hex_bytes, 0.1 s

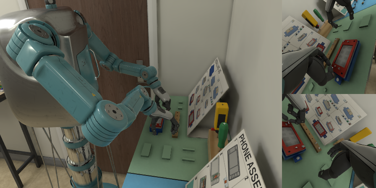R 69 553 727, 0 100 0, 99 0 12, 64, tips 16 7 124, 21 86 125, 5 86 126. L 87 582 937, 0 100 0, -74 1 68, 0, tips 18 -35 107, 19 -54 108, 7 -44 63. Base. Camera 624, -3 45 89, 100 6 0

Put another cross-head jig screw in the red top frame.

8008008008008008005538008008008008008008008008007F47F3819800800800FFF800800800800800800800800800800800800
